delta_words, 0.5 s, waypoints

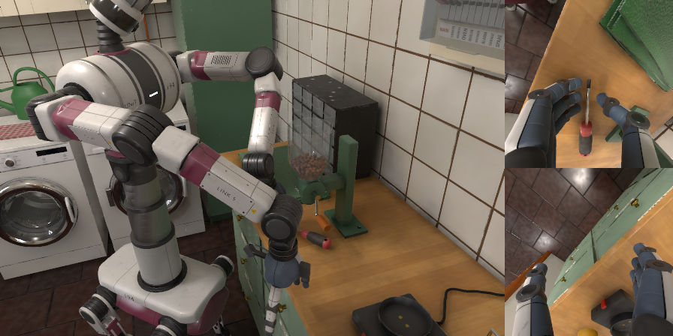R 33 676 586, 0 100 0, 47 0 88, 126, tips 0 -75 145, 23 74 147, 0 74 147, -23 74 147. L 51 729 963, 27 94 18, 67 -32 67, 22, tips 0 21 145, 23 -18 147, 0 -18 147, -23 -18 147. Camera 1640, -3 49 87, 100 6 0

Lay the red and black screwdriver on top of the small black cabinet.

R right 0 L right 4 down 9 near 2 tipnear 1 tipright 1 open 1t500500500i500500499m500500499r500500499
